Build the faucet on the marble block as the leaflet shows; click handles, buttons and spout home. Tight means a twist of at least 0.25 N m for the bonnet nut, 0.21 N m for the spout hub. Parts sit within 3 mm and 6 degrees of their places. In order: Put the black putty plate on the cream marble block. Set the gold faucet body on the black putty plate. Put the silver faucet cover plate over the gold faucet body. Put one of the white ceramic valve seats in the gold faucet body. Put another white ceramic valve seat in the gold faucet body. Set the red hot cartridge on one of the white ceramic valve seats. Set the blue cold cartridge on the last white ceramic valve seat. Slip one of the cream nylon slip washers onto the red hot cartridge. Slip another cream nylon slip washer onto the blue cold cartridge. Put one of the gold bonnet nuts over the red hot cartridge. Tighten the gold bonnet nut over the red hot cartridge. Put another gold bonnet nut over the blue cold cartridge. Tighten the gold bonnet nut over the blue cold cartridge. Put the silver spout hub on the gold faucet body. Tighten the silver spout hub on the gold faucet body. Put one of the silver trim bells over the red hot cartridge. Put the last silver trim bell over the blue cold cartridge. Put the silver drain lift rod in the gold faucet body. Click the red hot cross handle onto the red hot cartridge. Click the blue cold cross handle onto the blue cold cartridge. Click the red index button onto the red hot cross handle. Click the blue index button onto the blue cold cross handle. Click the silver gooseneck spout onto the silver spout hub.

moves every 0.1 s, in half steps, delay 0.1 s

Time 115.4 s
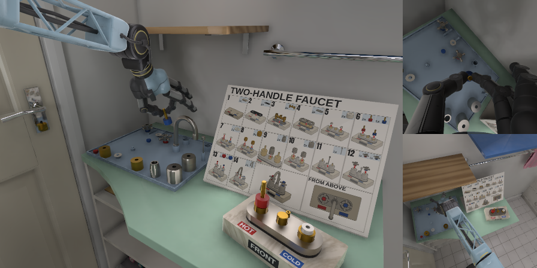C524 R467563444518582555595471513004t500485675i530595676m500512678r470596676e410490304

R546478408494486500500
R555484411494486500500
R561490413493488502500
R566492417493488502500
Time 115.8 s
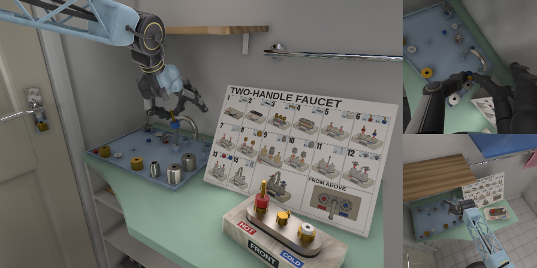C524 R479558422512584554592471525004t500485675i530595676m500512678r470596676e407486290

R567496419493488502500
R573498421495488503500
R575500422494488504500
R576504424492490504500
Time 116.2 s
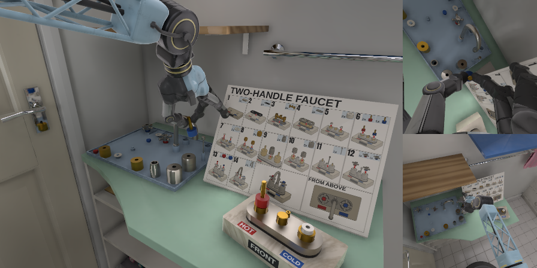C524 R494558405505586551590474535004t500485675i530595676m500512678r470596676e410486288

R575506426493490502500
R575506426495490503500
R577506427494488504500
R575508426494488504500
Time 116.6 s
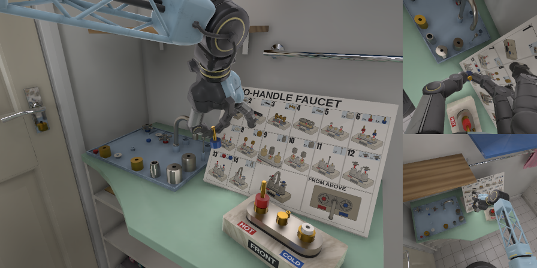C524 R510559389499588548587477543004t500485675i530595676m500512678r470596676e417488289

R575510426494490504500
R572510423494490504500
R570512422494490504500
R566512421494490506500
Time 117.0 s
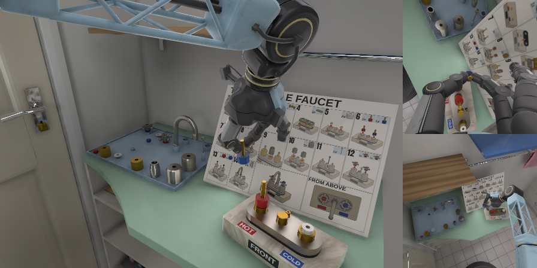C524 R526561372493589544584481551004t500485675i530595676m500512678r470596676e428491291

R565512420494490506500
R557512424494490504500
R550512426494490504500e542520512
R547512423494490506500e542522518
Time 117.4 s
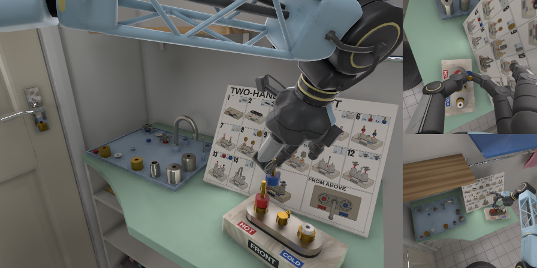C524 R538563355486590540581487558004t500485675i530595676m500512678r470596676e439495292

R544516424494490506500e544522515
R537516428494492504500e539520509
R528516440496494505500e535518509
R520516458497496503500e526514511
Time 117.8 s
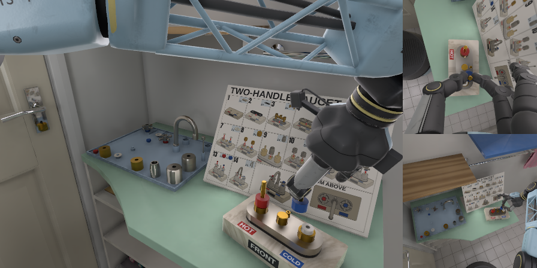C524 R546567340480591536577492563004t500485675i530595676m500512678r470596676e447499294

R513516473497496503500e516510508
R504510487e509506505
hold
hold
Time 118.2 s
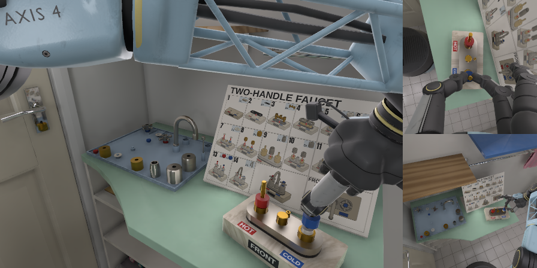C524 R548569336478591535576494564004t500485675i530595676m500512678r470596676e449500295

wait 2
R499500502
R499502502
R499506502
R499510502
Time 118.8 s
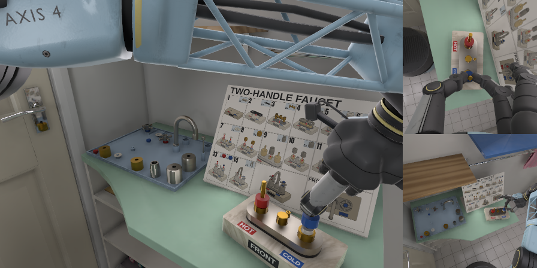C524 R548569336478591535576494564004t500485675i530595676m500512678r470596676e449500296

R497510501
R498510499
R501510498
R500512500
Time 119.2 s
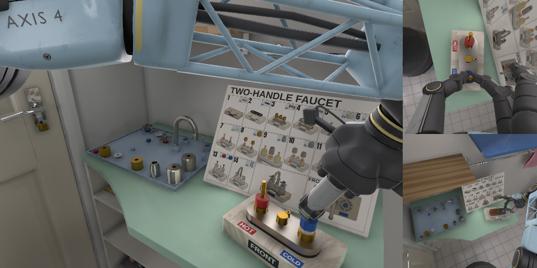C524 R548572336478591535576494564004t500485675i530595676m500512678r470596676e450500296

R500512500
R500508500503500499500t500512495m500485494r500498501
R500506500
hold
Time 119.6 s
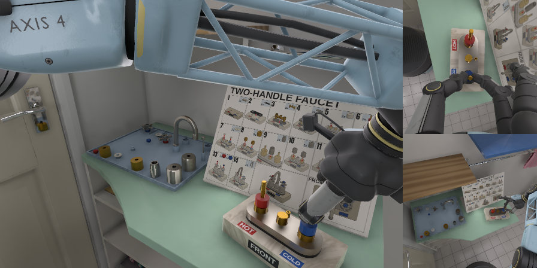C524 R548574336478591536576493564004t500485675i530595676m500512678r470595676e449500295

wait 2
Rt500508497m500488496
Rt500502499m500497499
Rt500499500m500501500
hold
Rt500499500
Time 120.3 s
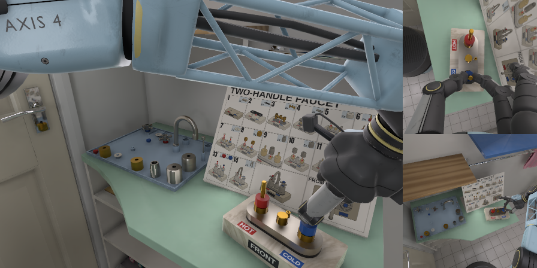C524 R548574336478591536576493564006t500484675i530595676m500514678r470594677e449500295

Rt500499500m500500499
Rt500496500m500503500
Rt500493500i500511494m500507500r500511494
Ri500517491r500517491
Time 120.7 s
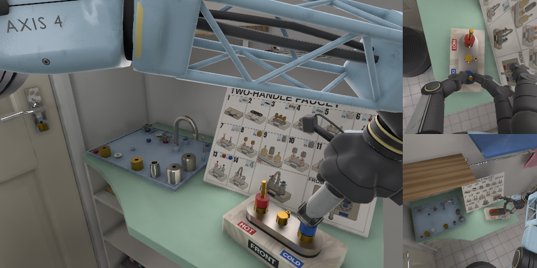C524 R548574336478591536576493564014t500481676i530597675m500517678r470596676e449500295

Rt500496500i500520488m500504500r500517490
Ri500516489m500501500r500516489
Ri500512491r500514489
R500496500i500508493r500511492
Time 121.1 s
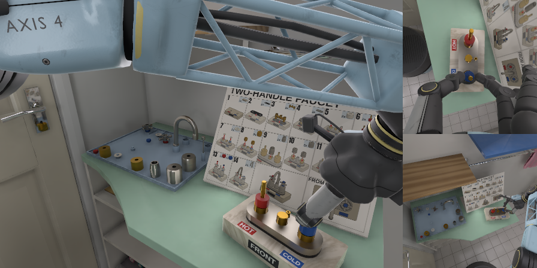C524 R548574336478591536576493564021t500477676i530619662m500521678r470618662e449500295

R500486500i500505496
R500476500i500503497r500503498
R500472500
R500474500
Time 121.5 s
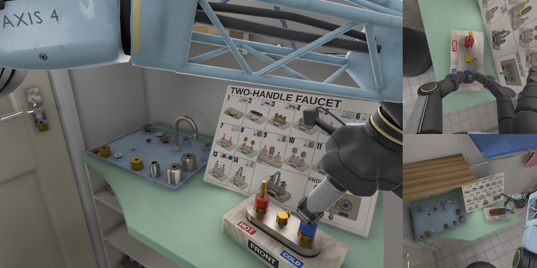C524 R548570336478591536576493564021t500477676i530624657m500521678r470625657e449500295

R500484500
hold
hold
hold
Rt500499501m500501500
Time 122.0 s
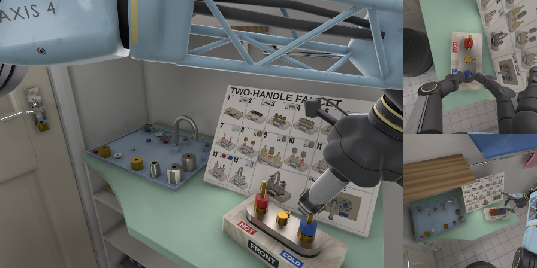C524 R548568336478591536576493564021t500477676i530624657m500521678r470624658e449500295

Rt500488505m500512504
Rt500467507m500535506
Rt500448504m500554503
Rt500444496m500553496
Rt500460494m500537493
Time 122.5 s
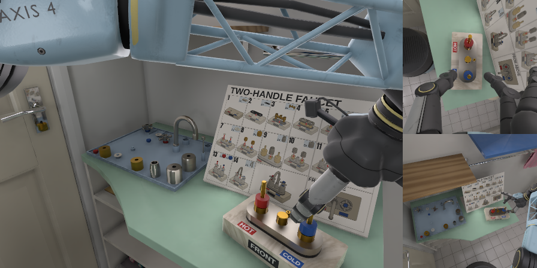C524 R548568336478591536576493564101t500440683i530624657m500564685r470624658e449500295

hold
Rt500488496
hold
R497498501t500499499m500498500
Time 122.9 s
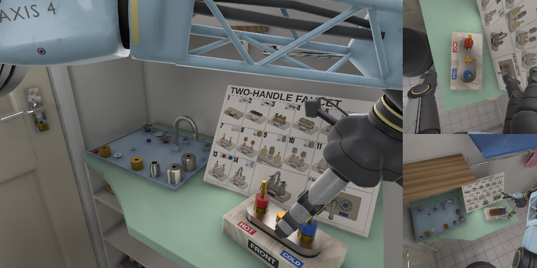C524 R548568336478591536576493564152t500409677i530624657m500590678r470624658e449500295

R494492504t500505499m500494500
R489486509498502499500t500508499m500491500
R480486516t500510499m500490500
R470490526496502499500t500510499m500490499
